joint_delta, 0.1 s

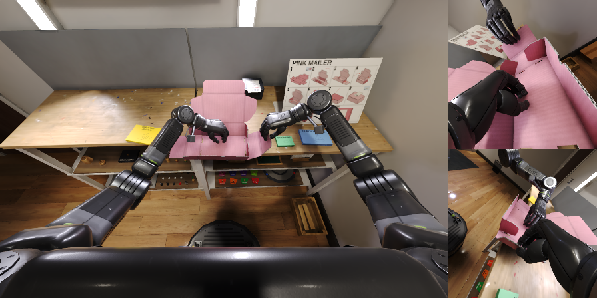R joints 43 38 -33 84 94 -83 -65, 474 -184 89, 1 19 -98, 2 98 19, 0, tips 15 37 124, 21 50 124, 4 51 125, -12 50 122, -27 49 109. L joints 40 13 -33 75 68 -72 -55, 511 15 21, 4 -19 -98, -16 97 -19, 12, tips 14 -33 124, 21 -60 126, 4 -60 125, -13 -61 121, -27 -63 109. Torso joints 308. Base. Head 0 54. Camera 76 -2 588, 56 0 -83, 0 -100 0

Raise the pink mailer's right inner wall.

R540484440527415485574500t502522491i499493497m500494497r500498499l499501500 L491499499489502506488510t503510502i501499500m500500500r500500500l500500500 B500500500
